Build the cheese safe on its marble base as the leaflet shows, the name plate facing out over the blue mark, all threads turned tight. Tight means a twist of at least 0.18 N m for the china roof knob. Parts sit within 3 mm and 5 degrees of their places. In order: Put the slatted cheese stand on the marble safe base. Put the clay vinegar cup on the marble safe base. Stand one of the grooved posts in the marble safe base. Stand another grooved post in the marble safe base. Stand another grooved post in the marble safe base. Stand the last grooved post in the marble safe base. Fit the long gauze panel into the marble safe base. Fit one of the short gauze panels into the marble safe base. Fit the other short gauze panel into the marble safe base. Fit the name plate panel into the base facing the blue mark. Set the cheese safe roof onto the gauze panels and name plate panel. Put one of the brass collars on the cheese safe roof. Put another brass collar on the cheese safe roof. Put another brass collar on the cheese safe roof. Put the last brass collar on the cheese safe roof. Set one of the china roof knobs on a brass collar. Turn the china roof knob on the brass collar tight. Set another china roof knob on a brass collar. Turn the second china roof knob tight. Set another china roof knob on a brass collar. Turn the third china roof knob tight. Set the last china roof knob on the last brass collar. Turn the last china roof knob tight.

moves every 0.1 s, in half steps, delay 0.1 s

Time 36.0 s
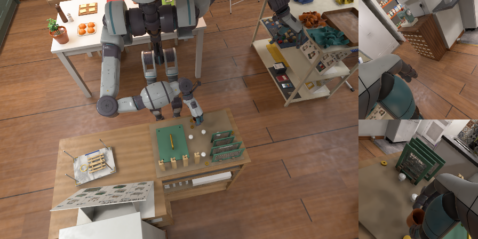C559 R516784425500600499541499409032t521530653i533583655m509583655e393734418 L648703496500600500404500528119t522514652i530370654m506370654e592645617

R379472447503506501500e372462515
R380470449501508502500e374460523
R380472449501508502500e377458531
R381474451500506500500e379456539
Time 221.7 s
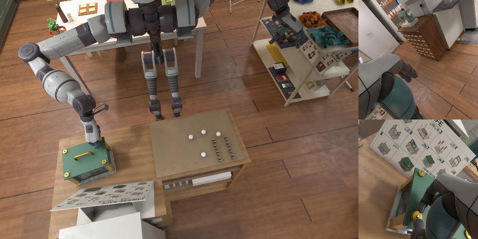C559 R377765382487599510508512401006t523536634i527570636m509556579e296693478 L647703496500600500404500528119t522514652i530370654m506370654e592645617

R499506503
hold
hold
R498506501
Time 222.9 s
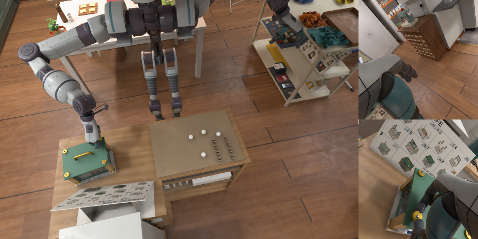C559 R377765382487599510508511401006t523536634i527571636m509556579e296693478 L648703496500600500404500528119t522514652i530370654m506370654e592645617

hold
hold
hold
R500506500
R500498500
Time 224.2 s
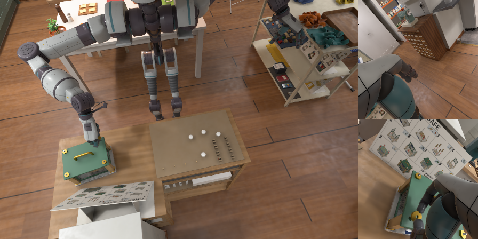C559 R377761382486599510508512401006t524536634i527570636m509556579e295692479 L648703496500600500404500528119t522514652i530370654m506370654e592645617

R497506499499500498500
R496512497501500497500
R496514497
R499514498
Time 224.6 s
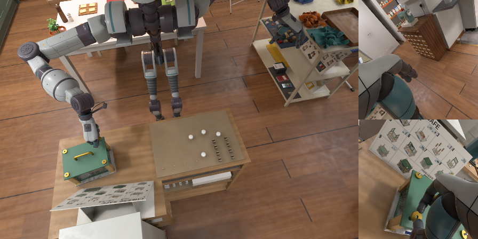C559 R377762382487599510508512401006t524536634i527570636m509556579e295692479 L648703496500600500404500528119t522514652i530370654m506370654e592645617

R500516500
R500520500
R500520500
R498518501
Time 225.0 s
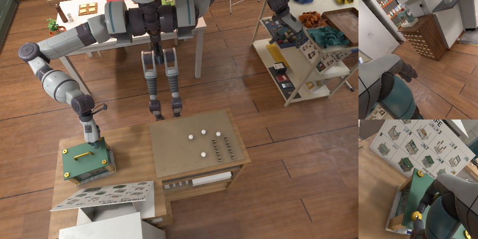C559 R377765381488599511508512401006t524536634i527570635m509556579e295693479 L648703496500600500404500528119t522514652i530370654m506370654e592645617

R497518499
R497518499
hold
hold
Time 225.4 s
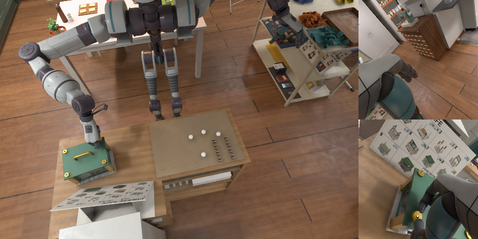C559 R377765382488599511508512401006t523536633i527570635m509556579e295693479 L648703496500600500404500528119t522514652i530370654m506370654e592645617

R497516499
R497514499
R499512498
R499510498
hold
R499508498
R499506498
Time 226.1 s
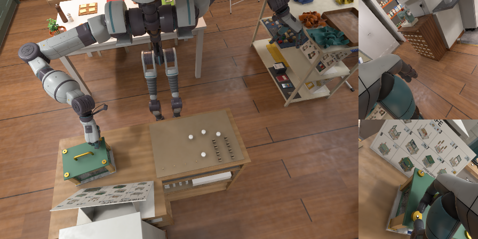C559 R377765382488599511508512401006t523536634i527570635m509556579e295693479 L648703496500600500404500528119t522514652i530370654m506370654e592645616

R499504498
hold
R499502498
R500502500
hold
R499504503
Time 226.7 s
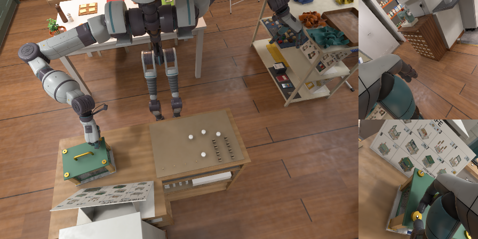C559 R377765382488599511508512401006t524536634i527570636m509556579e295693479 L648703496500600500404500528119t522514652i530370654m506370654e592645617

hold
R496504502
R496504500
R497504499
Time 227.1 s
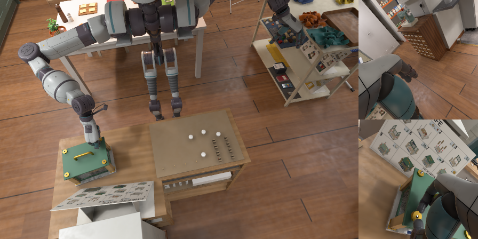C559 R377765382488599511508512401006t524536634i527570636m509556579e295693479 L648703496500600500404500528119t522514652i530370654m506370654e592645617

R499504498
hold
R501504497
R502506499
hold
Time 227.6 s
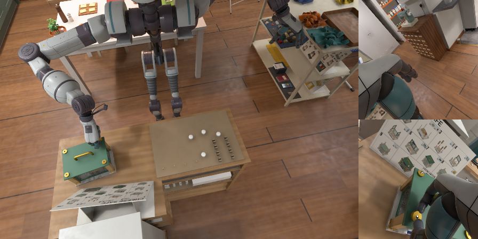C559 R377765382488599511508512401006t524536634i527570636m509556579e295693479 L648703496500600500404500528119t522514652i530370654m506370654e592645617

R500510500
R498512501e498492501
R498514501e500494500
R497516499
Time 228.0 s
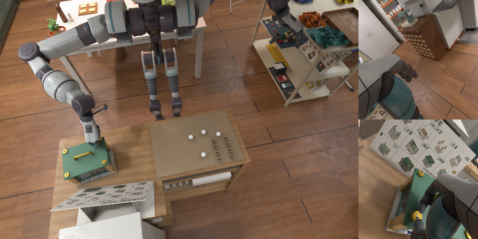C559 R377765382488599511508512401006t523536634i527570635m509556579e295693479 L648703496500600500404500528119t522514652i530370654m506370654e592645617

hold
R497516499
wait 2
R497508499
R497500499
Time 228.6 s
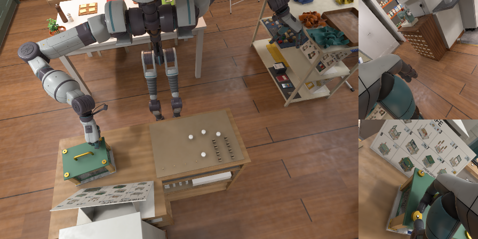C559 R377765382488599511509512401006t523536634i527570635m509556579e295692479 L648703496500600500404500528119t522514652i530370654m506370654e592645617

R500492500
R500484500
R500478500
R500478500
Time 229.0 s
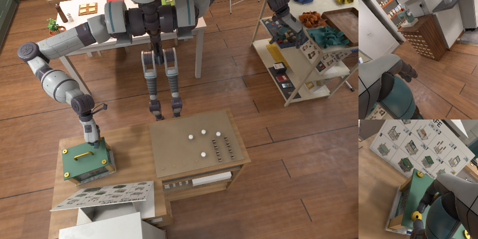C559 R377763382488599511508512401006t524536634i527570636m509556579e295692479 L647703495500600500404500528119t522514652i530370654m506370654e592645617

hold
hold
R500502500
hold
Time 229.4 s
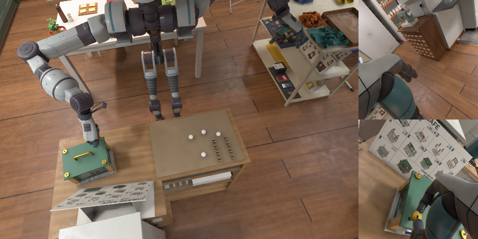C559 R377761382488599511508512401006t524536634i527570636m509556579e295691479 L648703496500600500404500528119t522514652i530370654m506370654e592645617

R501500502500498500500
R498500501499492498500
R495500498499484498500
R493500495500480500500
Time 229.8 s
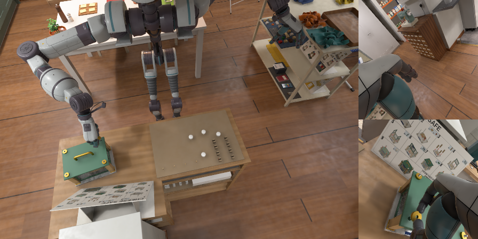C559 R377761382488599510512511401006t524536634i527570636m509556579e295691480 L648703496500600500404500528119t522514652i530370654m506370654e592645617

R493500495500480500500
R493500495500482500500
R494500496499482498500
R494500496499480498500
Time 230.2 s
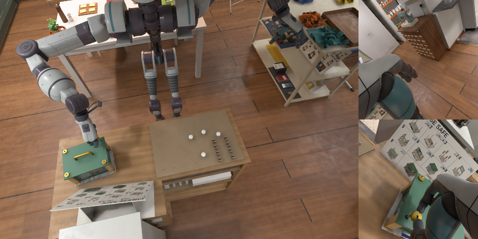C559 R375761380486599508526512404006t524536634i527570636m509556579e294690482 L647703496500600500404500528119t522514652i530370654m506370654e592645617

R492500497500480500500
R492500497500480500500
R494500496500480500500
R494500496500480500500
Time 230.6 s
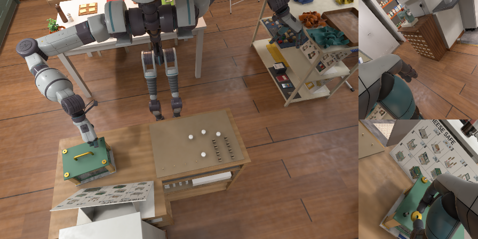C559 R373761380485599506541511409006t524536634i527570636m509556579e293690484 L648703496500600500404500528119t522514652i530370654m506370654e592645617

R494502496500482500500
R494504496500482500500
R494508496500484500500
R496516497500490500500
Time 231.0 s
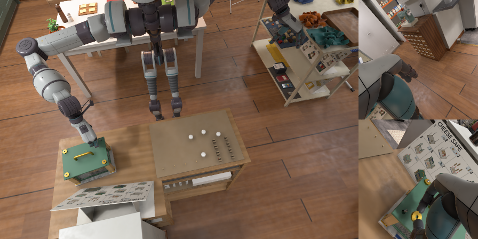C559 R372761379484599503553511416006t524536634i527570636m509556579e293689485 L648703496500600500404500528119t522514652i530370654m506370654e592645617

R497526499
R500524500
R500518500
hold
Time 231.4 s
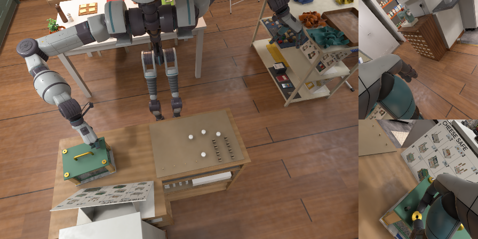C559 R372766378484599503555511417006t524536634i527570636m509556579e293690485 L647703496500600500404500528119t522514652i530370654m506370654e592645617

hold
hold
Rt500503498i501496498
Rt500501499i500499499
Rt500499500i500501500
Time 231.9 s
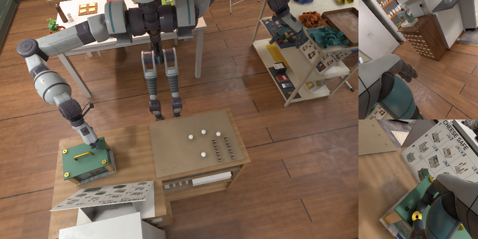C559 R372766378484599503555511417006t524536634i527570636m509556579e293691485 L648703496500600500404500528119t522514652i530370654m506370654e592645617

hold
Rt500499500i500501500
Rt500499500i500501500
Rt500497500i499503500
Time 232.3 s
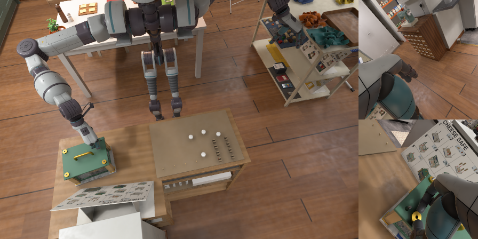C559 R372766378484599503555511417008t524534635i527571636m509556579e293691485 L648703496500600500404500528119t522514652i530370654m506370654e592645617

Rt500495500i499509500m500499505
Rt500493499i498513500m500500507
Rt500495499m500500507
Rt500499499m500500508
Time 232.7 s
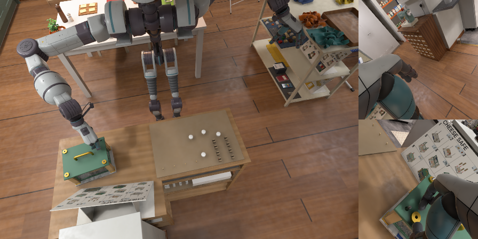C559 R372766378484599503555511417020t524528634i526582636m509555584e293691485 L648703496500600500404500528119t522514652i530370654m506370654e592645617

Rt500502500m500500506
Rt500503500m500499505
Rt500503500
Rm500500502
hold
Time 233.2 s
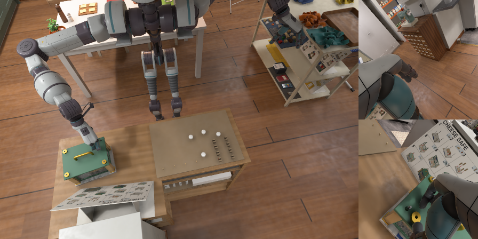C559 R372766378484599503555511417019t524530633i525585636m509554592e293691485 L648703496500600500404500528119t522514652i530370654m506370654e592645617

hold
R501500502503500496500
R499500503505500493500
R499500503505500491500
R499500503505500491500
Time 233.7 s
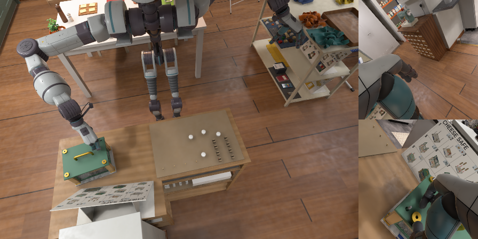C559 R372766379486599505555512418018t524531633i525585636m509555593e293691485 L648703496500600500404500528119t522514652i530370654m506370654e592645617

R500502504505500491500
R500502504505502491500
R501504502504502494500
R500508500
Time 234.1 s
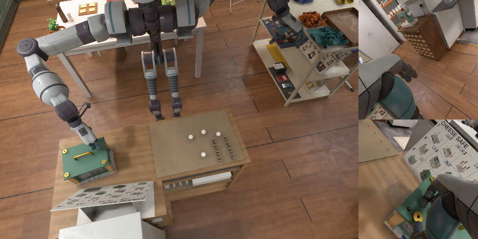C559 R372767380493599508556510418018t524531633i525585636m509555593e292690486 L648703496500600500404500528119t522514652i530370654m506370654e592645617

hold
Ri500501500
Ri500502500
hold
Rt500501500i500499501
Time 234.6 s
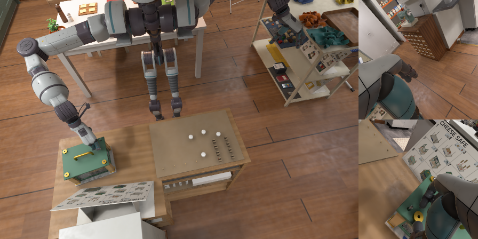C559 R372767380494599508556510417018t524531633i526585634m509555593e293691486 L647703496500600500404500528119t522514652i530370654m506370654e592645617

Rt500505500i500496501
hold
Ri500496501
Ri500496501
Rt500501500i500495501
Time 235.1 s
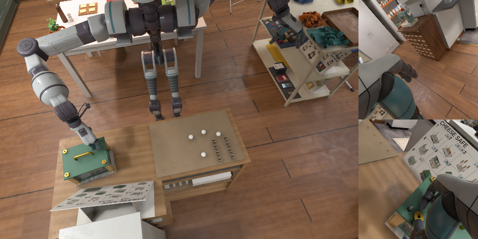C559 R373767380494600508556510417011t524536634i526581635m509555593e293691486 L648703496500600500404500528119t522514652i530370654m506370654e592645617

Rt500502500i500495500
Rt501503500i501495500
Rt500498500i500495500
Rt500499500i500499500
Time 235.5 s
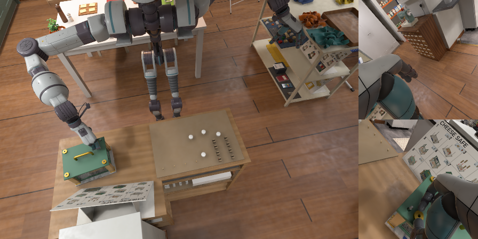C559 R373767380494599508556510417007t524537634i527575635m509555593e293691486 L648703496500600500404500528119t522514652i530370654m506370654e592645617

Rt500501499i500499499m500500499
Rt500504498i500499498m500499496
hold
Rt501504499i501496499m500500496
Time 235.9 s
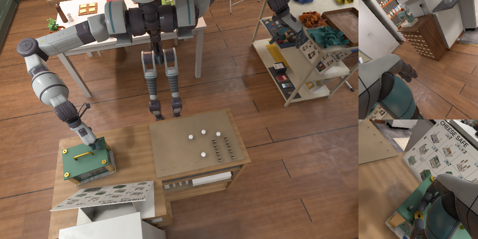C559 R372767380494599508556510417006t524537633i527575635m509554591e293691486 L648703496500600500404500528119t522514652i530370654m506370654e592645617

Rm500500496
Rm500500496
Rm500500496
hold
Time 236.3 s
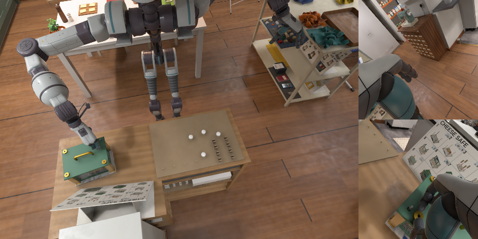C559 R372767380494599508556510418006t524537633i527575635m509554586e293691486 L648703496500600500404500528119t522514652i530370654m506370654e592645617

R500496500
R500488500
R500476500
R501470502t500505498i500495498m500501498
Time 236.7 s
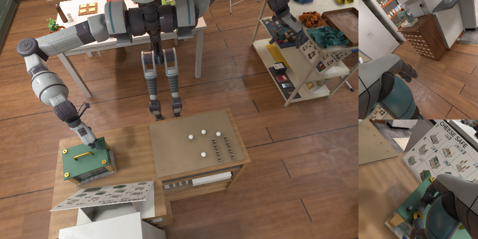C559 R372765380494599509556510418006t524537633i527574635m509554584e292690486 L647703496500600500404500528119t522514652i530370654m506370654e592645617

R510474506
R521484507m500500497
R529494508499500498500i501495498m500501497
R529500508
